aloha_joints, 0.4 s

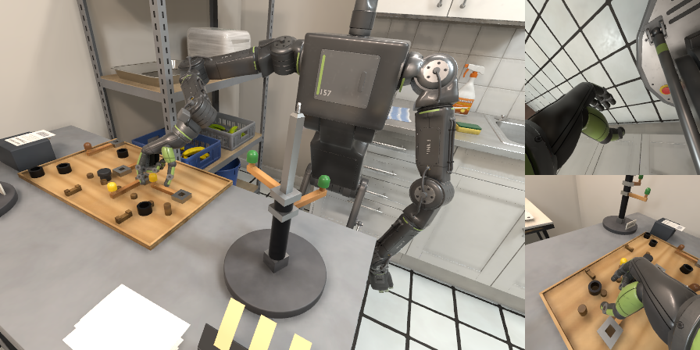R joints 55 66 -73 114 24 -76 129, 511 -355 928, 44 19 -88, 45 -89 3, 31, tips 15 15 124, 15 78 125, 7 44 75, -10 40 66, -22 39 60. L joints 21 21 -118 42 68 -42 67, 41 282 462, -87 5 -50, -47 -39 79, 50, tips 15 -14 125, 21 -79 126, 4 -80 125, -12 -80 122, -28 -82 109. Torso joints 459. Base. Camera 924 159 1327, -78 -37 -51, -47 88 7
[0.371, 0.359, -2.067, 0.732, 1.194, -0.737, 1.169, 0.52, 0.015, -0.014, 0.125, 0.021, -0.079, 0.126, 0.004, -0.080, 0.125, -0.012, -0.080, 0.122, -0.028, -0.082, 0.109, 0.960, 1.158, -1.281, 1.989, 0.416, -1.332, 2.259, 0.32, 0.015, 0.015, 0.124, 0.015, 0.078, 0.125, 0.007, 0.044, 0.075, -0.010, 0.040, 0.066, -0.022, 0.039, 0.060, 0.459, 0.000, 0.000, 0.000]

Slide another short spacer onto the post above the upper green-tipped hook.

[0.371, 0.361, -2.071, 0.739, 1.184, -0.732, 1.184, 0.52, 0.015, -0.014, 0.124, 0.021, -0.079, 0.126, 0.004, -0.079, 0.125, -0.012, -0.079, 0.122, -0.028, -0.082, 0.109, 0.958, 1.169, -1.280, 2.008, 0.414, -1.336, 2.266, 0.32, 0.015, 0.015, 0.124, 0.015, 0.079, 0.125, 0.007, 0.044, 0.075, -0.010, 0.040, 0.066, -0.022, 0.039, 0.060, 0.459, 0.016, 0.001, 0.000]
